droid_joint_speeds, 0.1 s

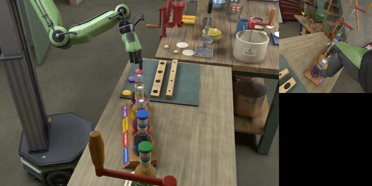R joints 18 37 96 -102 83, 503 -478 263, 15 0 -99, 3 -100 0, 38, tips 15 11 124, 15 83 126, 7 44 73, -10 40 66. Torso joints 869. Base. Camera 306 -1609 941, 14 79 -59, 98 -18 -1

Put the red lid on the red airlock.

[-0.09, -0.19, 0.22, 0.15, -0.54, 0.60, 0.000, 0.000, 0.000, 0.000, 0.000, 0.000, 0.000, 0.000, 0.000, 0.000, 0.000, 0.000, 0.000, 0.000, 0.000, 0.00]
